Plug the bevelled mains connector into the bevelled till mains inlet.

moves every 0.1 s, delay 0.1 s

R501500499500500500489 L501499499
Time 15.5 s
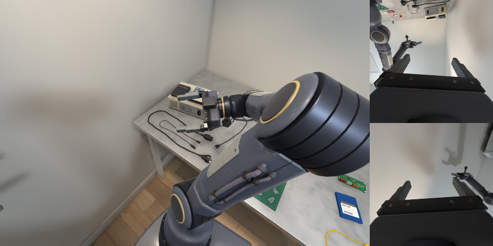C548 R494594349402521505500522402110e537535285 L390593290567511573428484568110e402547202

R503504502499501498500
R506512506498503494478
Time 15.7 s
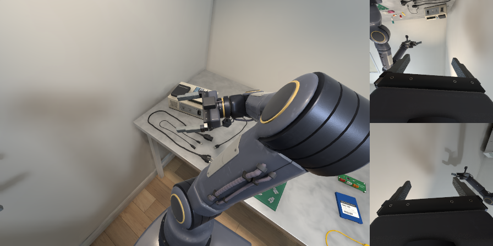C548 R494595349403523505499521402110e537534285 L390593290567511573428484568110e402547202

R510522512496505489500
R514530516494506485479
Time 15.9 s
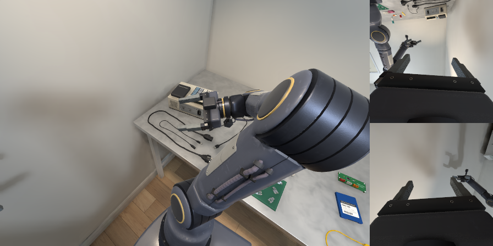C548 R496599352405530508497519402088e535534288 L390593290567511573428484568110e402547202

R517537520492508481500
R520543523491510478489
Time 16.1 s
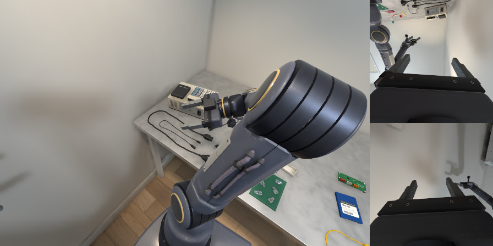C548 R500607356411544511494513401077e533533292 L390593290567511573428484568110e402547202

R522545524492510478500
R523545524492510478489
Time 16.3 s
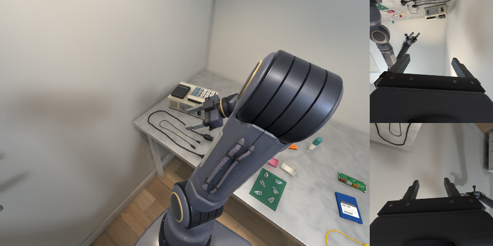C548 R505617362420559514488508401065e530533298 L390593290567511573428484568110e402547202

R523545524491510477500
R523544523491510476494
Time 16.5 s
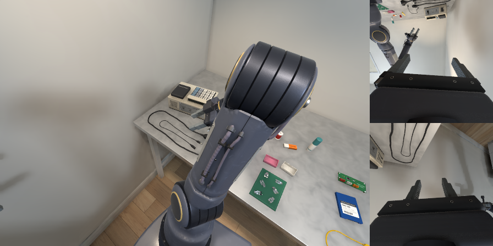C548 R509628367432572515482503402054e527533304 L390593290567511573428484568110e402547202

R524543523491510476500
R524543523491511477500
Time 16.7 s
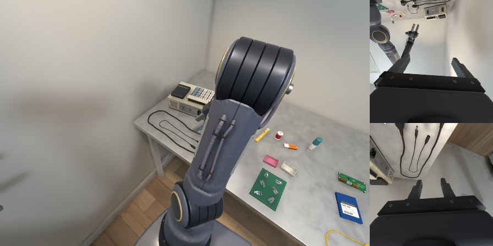C548 R515637372448584513475500403048e524534312 L390593290567511573428484568110e402547202

R524543522492511477500
R524542521492510477500
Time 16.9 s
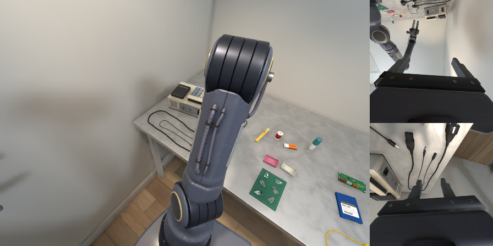C548 R520647377464593511467498406048e520537320 L390593290567511573428484568110e402547202

R523539520492509478500
R521535519492509480500
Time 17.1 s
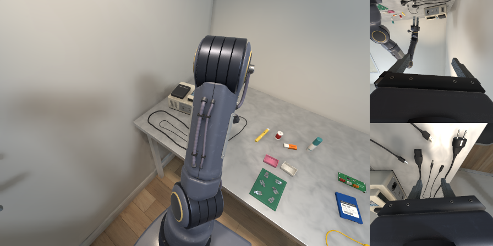C549 R525656382480598507461498408048e515541330 L390593290567511573428484568110e402547202

R517528515494508483500
R513521511496506487500
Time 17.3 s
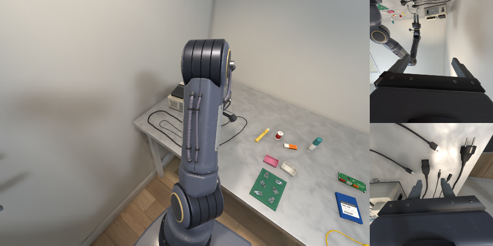C549 R529662385493600502455499411048e509545337 L390593290567511573428484568110e402547202

R508512505498503492500
R504504501
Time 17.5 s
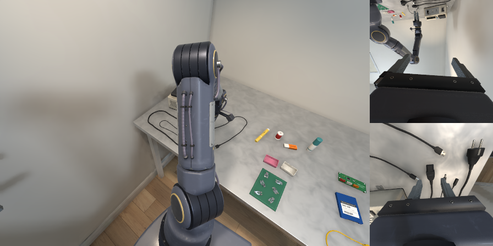C549 R530666387499600500453500412048e506548341 L391593290567511573428484568110e402547202

hold
R500499499500500500500
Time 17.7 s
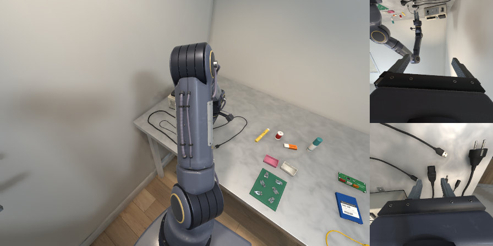C549 R531666387500600500453500412048e505548341 L391593290567511573428484568110e402547202

hold
R500499499 L500500499
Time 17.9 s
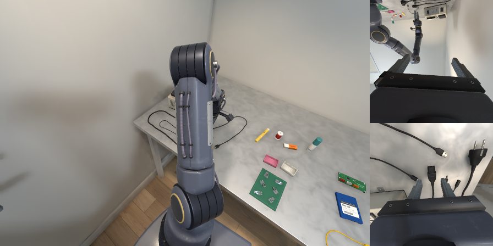C549 R531666387500600500452500412048e505549342 L390593290567511573428484568110e402547202

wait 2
R501498498
hold
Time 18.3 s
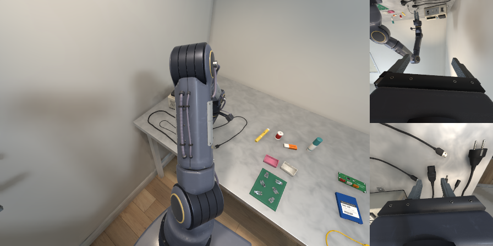C549 R531666387500600500453500412048e505548341 L390593290567511573428484568110e402547202

hold
R500501499500500500490
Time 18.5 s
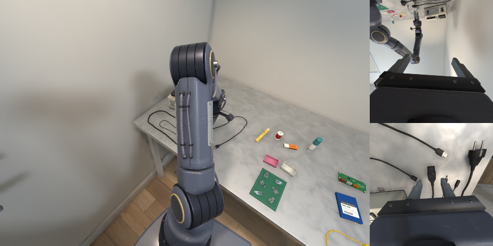C549 R531665387500600500453500412048e505548341 L390593290567511573428484568110e402547202

R501510498
R501519498
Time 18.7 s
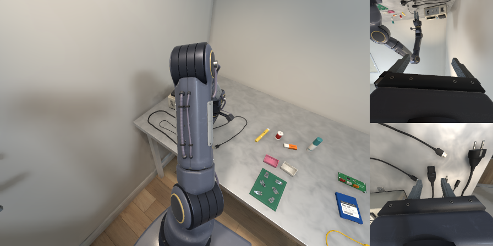C549 R531666387500600500453500412048e505549342 L390593290567511573428484568110e402547202

R502524498500501500500
R501523498
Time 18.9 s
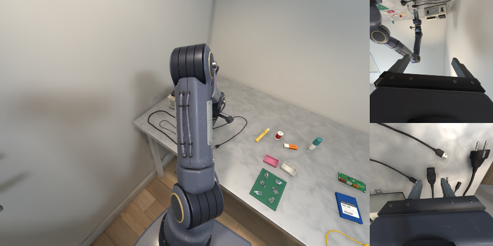C549 R531671387500600500452500412041e505552346 L390593290567511573428484568110e402547202

R501518498
R500511499
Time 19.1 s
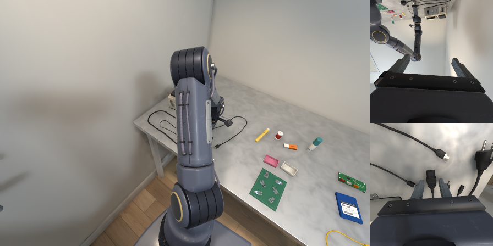C549 R531676386500600500452500412038e505555348 L390593290567511573428484568110e402547202

R500505499
hold
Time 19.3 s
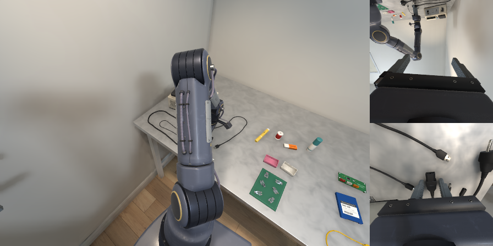C549 R531678386500600500452500412038e505556349 L390593290567511573428484568110e402547202

hold
R500499500500500500462
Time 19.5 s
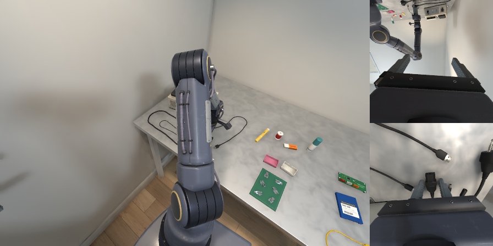C549 R531679386500600500452500412038e505556349 L390593290567511573428484568110e402547202

hold
hold
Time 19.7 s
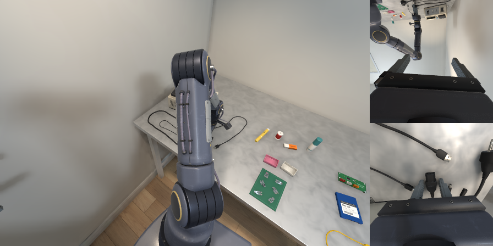C549 R531679386500600500452500412038e505556349 L390593290567511573428484568110e402547202

hold
hold
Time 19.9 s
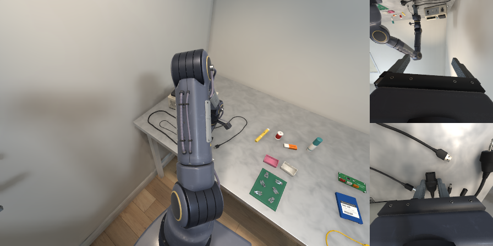C549 R531679386500600500452500412026e505556349 L390593290567511573428484568110e402547202

hold
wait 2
R500492499 L509503505503501502492
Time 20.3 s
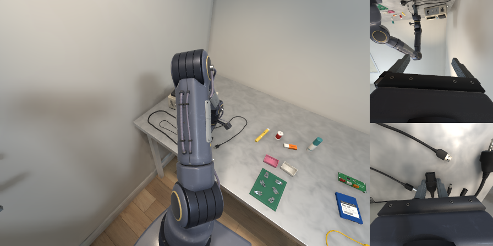C549 R531679386500600500452500412026e505556349 L390593290567511573428484568110e402547202

R500484498500500501500 L518507512505502503483
R498477497498502504500 L528512519508503505500
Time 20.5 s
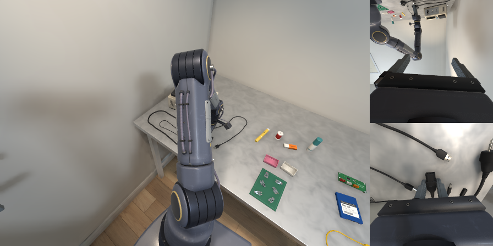C549 R531676386500600500452500412026e505554347 L393594292568510573429481568110e402548203

R495472497495505507500 L536516524510504506478
R491468496491508511500 L542518529512505507500
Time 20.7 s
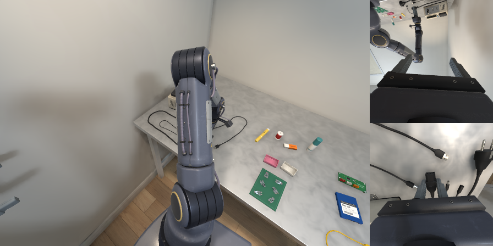C549 R530671386496600498450496413026e506551345 L399597297569508572432474569086e401549206

R487466495488510515500 L546520532513505508492
R485468494486512517500 L546521533514505508500
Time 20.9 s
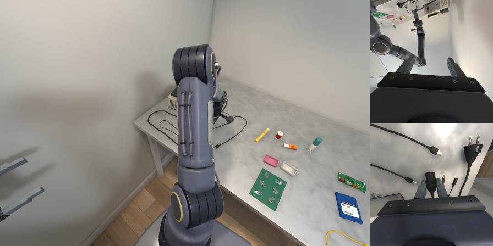C549 R528664385487599491445485418026e508550343 L409601304572505569437464568077e398551211

R483470493484514519500 L548521533514505508491
R481473493484514521500 L548521533514504508500
